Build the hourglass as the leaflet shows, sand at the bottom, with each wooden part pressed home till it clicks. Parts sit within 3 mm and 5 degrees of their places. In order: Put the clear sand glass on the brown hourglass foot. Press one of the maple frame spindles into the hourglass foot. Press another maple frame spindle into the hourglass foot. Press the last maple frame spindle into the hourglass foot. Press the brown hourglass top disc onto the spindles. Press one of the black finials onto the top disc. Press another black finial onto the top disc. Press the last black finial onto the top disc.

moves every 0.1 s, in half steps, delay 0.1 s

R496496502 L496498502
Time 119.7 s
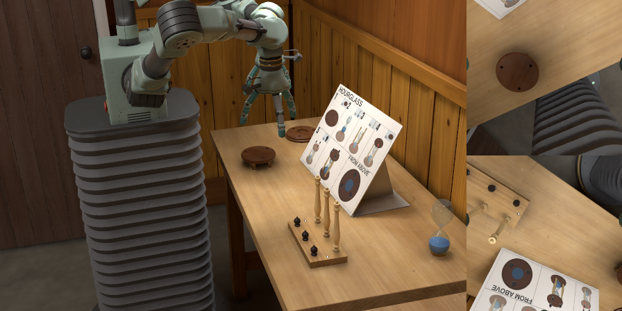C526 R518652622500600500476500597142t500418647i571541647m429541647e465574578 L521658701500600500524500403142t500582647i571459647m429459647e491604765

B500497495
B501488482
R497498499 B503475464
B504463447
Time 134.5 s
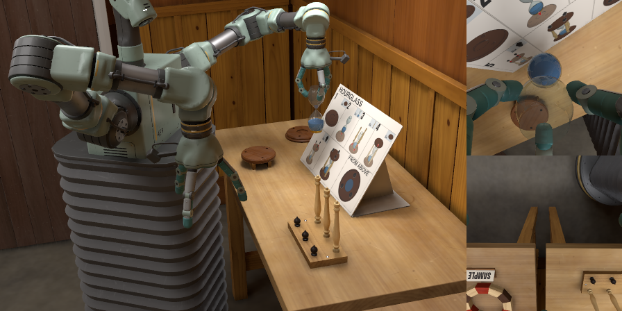C526 R479650516500600499529501596142t500418647i571541647m429541647e412574504 L554659702500600499522499403046t500531646i527485646m473484646e504612748

hold
hold
hold
hold
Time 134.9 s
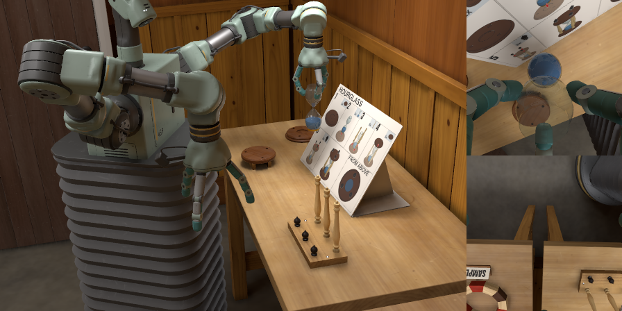C526 R480652513500600501529499596142t500418647i571541647m429541647e413574504 L555659699500600501523501403046t500531646i527485646m473484646e504612748

hold
hold
hold
hold
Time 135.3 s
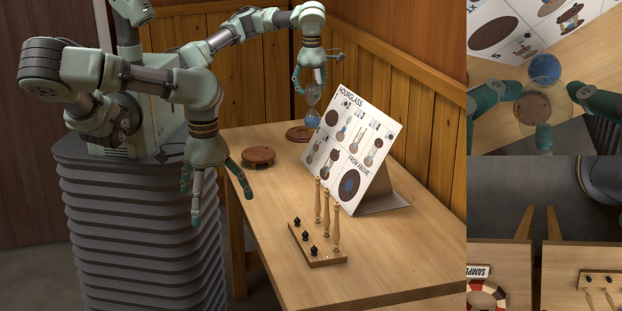C526 R480651515500600500529500596142t500418647i571541647m429541647e413574504 L554659701500600500523500403046t500531646i527485646m473484646e503612749

hold
hold
hold
L496496502
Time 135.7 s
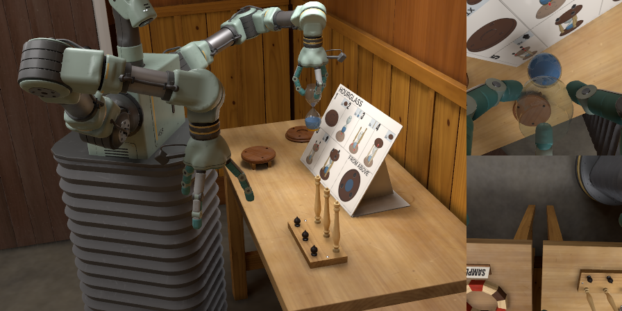C526 R480652515500600500529500596142t500418647i571541647m429541647e412574504 L554659701500600500523500403046t500531646i527485646m473484646e504612749

hold
L498498501
L494498510500498500500
L489502526500496500500
L480508557500490500500
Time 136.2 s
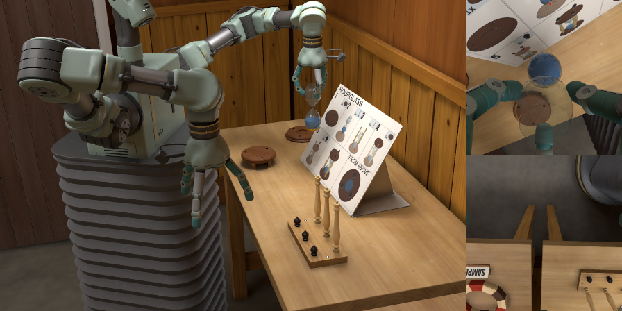C526 R480652515500600500529500596142t500418647i571541647m429541647e413574504 L554659701500600500523500403046t500531646i527485646m473484646e503612749

L473514588500484500500
L468522618500478500500
L468530635500476500500
L473538644500474500500
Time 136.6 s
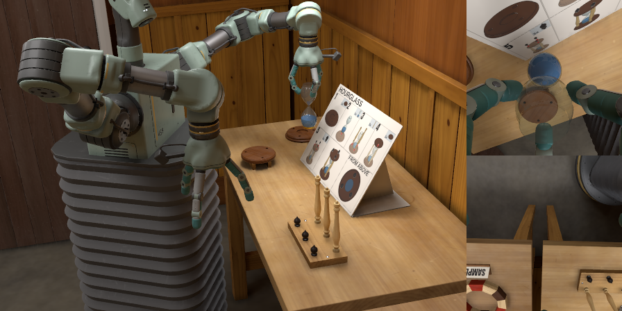C526 R480651515500600500529500596142t500418647i571541647m429541647e412574504 L551662714500600500531500405046t500531646i527485646m473484646e494618757

L478542649500474500500
L486548649502472499500
L491552649502472499500i487508494m513508495
L499558647502472499500
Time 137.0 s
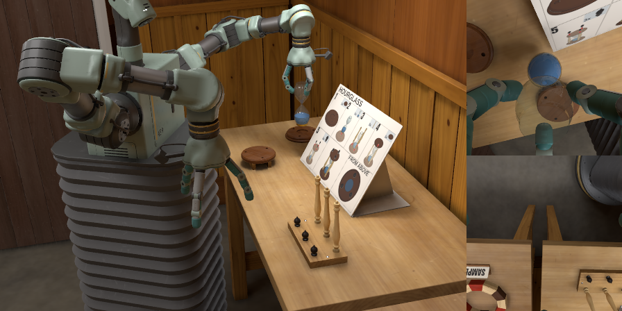C526 R480651515500600500529500596142t500418647i571541647m429541647e413574504 L548669737500600500544500410046t500531646i527485646m473484646e483626763

L503562645503472501500
L508564642500472500500
L511568640502472499500
L512566633502474499500
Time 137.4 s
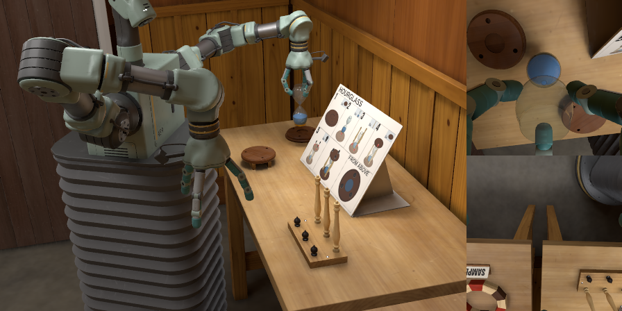C526 R480651515500600500529500596142t500418647i571541647m429541647e413574504 L549678759500600499557500418046t500531646i527485646m473484646e479629765

L511564622502476499500
L509550597502480499500
L505536571502486499500
L503518541
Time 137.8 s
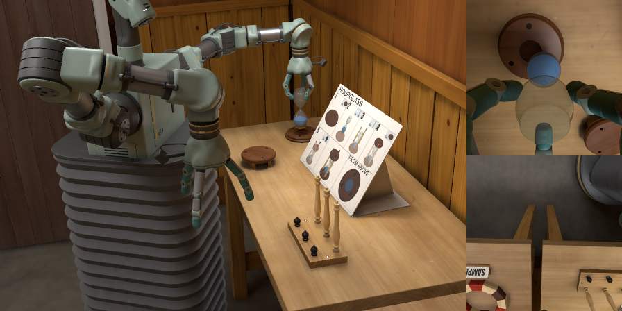C526 R480651515500600500529500596142t500418647i571541647m429541647e413574504 L551689777499600499566500425046t500531646i527485646m473484646e482629764

L499506521502496499500
hold
hold
hold
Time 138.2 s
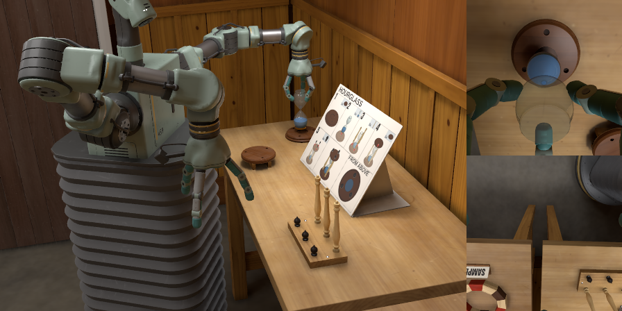C526 R480651515500600500529500596142t500418647i571541647m429541647e413574504 L552690781500600500568500427046t500531646i527485646m473484646e483629763

hold
L501500497
L503504496
L504506495
L505508493
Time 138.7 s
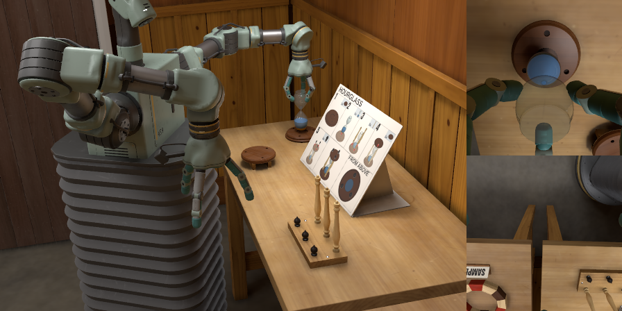C526 R480651515500600500529500596142t500418647i571541647m429541647e413574504 L552691781500600500568500427046t500531646i527485646m473484646e484629763

L505508493
L504510494
L501510497
L497512499
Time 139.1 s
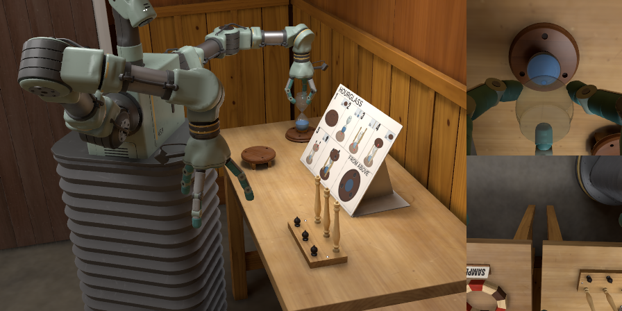C526 R480651515500600500529500596142t500418647i571541647m429541647e413574504 L553694780500600500568500427046t500531646i527485646m473484646e485629763

L497510499i487507495m512509495
hold
hold
L497496499
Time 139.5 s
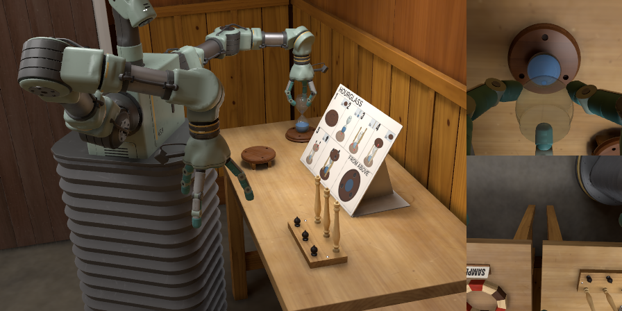C526 R480651515500600500529500596142t500418647i571541647m429541647e413574504 L553695780500600500568500427046t500531646i527485646m473484646e485629763

L497496499
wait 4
L496494497t500490497i490506497m511508496
Lt500496499i496503499m505503499
Lt500501500i501500500m499500500
Lt500502500i501499500m498499500
Lt500503500i502498500m497499500
L497494499t500504500i503498500m497498500
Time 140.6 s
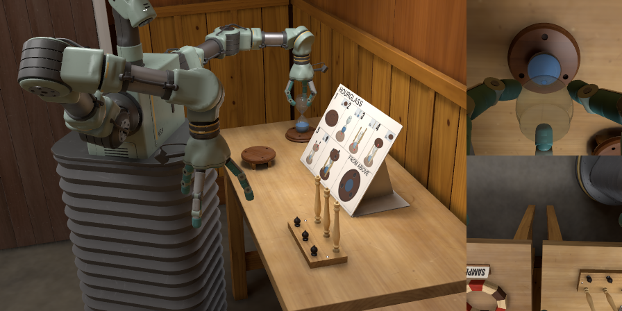C526 R480651515500600500529500596142t500418647i571541647m429541647e413574504 L553695780500600500568500427051t500534647i529484646m471483647e485629763

L497484499t500506500i505497500m495497500
L497470499
L497452499i503498500
L498440496t500495500i496502500m505503500
